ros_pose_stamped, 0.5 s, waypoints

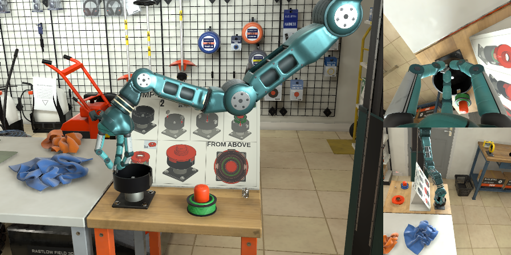R 694 37 955, 9 2 -100, -93 -35 -9, 12, tips 0 -14 152, 13 8 152, -12 7 151. Base. Camera 562 1108 1385, -7 -95 -30, -100 8 -2
pose: {position: {x: 0.6942, y: 0.0370, z: 0.9550}, orientation: {x: -0.822, y: 0.567, z: -0.032, w: 0.033}}
gripper: {position: 0.0121}
thumb: {thumb_x: 0.0000, thumb_y: -0.0136, thumb_z: 0.1516}
index: {index_x: 0.0131, index_y: 0.0075, index_z: 0.1522}
middle: {middle_x: -0.0124, middle_y: 0.0072, middle_z: 0.1511}
base: {forward: 0.0000, left: 0.0000, turn_left: 0.000}

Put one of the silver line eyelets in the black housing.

pose: {position: {x: 0.6934, y: 0.0422, z: 0.9599}, orientation: {x: -0.821, y: 0.549, z: -0.108, w: -0.115}}
gripper: {position: 0.0062}
thumb: {thumb_x: 0.0000, thumb_y: -0.0110, thumb_z: 0.1505}
index: {index_x: 0.0085, index_y: 0.0054, index_z: 0.1504}
middle: {middle_x: -0.0108, middle_y: 0.0051, middle_z: 0.1506}
base: {forward: 0.0001, left: 0.0000, turn_left: 0.000}
